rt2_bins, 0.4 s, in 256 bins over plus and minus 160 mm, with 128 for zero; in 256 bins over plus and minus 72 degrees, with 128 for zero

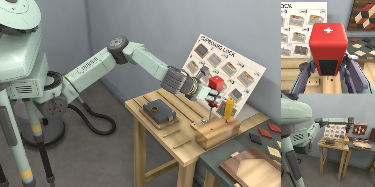R 871 -104 247, 77 36 -52, 41 -91 -1, 41. Base. Camera 464 -1026 932, 10 81 -58, 99 -12 0

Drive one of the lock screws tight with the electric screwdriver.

0 79 189 120 127 128 128 188 128 128 128
